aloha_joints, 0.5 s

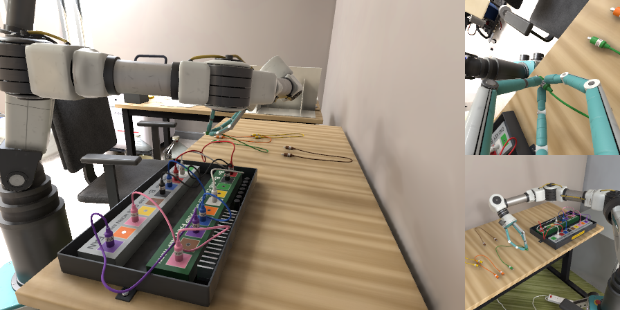R joints 102 30 -93 65 -49 101 -111, 554 -38 80, -60 38 -70, 60 -36 -71, 8, tips 0 -8 198, 10 4 199, -12 5 199. Torso joints 153. Base. Camera 187 -887 346, 44 82 -36, 89 -46 2
[1.776, 0.527, -1.624, 1.139, -0.852, 1.767, -1.945, 0.05, 0.000, -0.008, 0.198, 0.010, 0.004, 0.199, -0.012, 0.005, 0.199, 0.153, 0.000, 0.000, 0.000]

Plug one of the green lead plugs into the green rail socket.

[1.691, 0.923, -1.604, 1.497, -0.749, 1.713, -1.890, 0.00, 0.000, -0.008, 0.198, 0.002, 0.003, 0.197, -0.004, 0.003, 0.196, 0.153, 0.000, 0.000, 0.000]
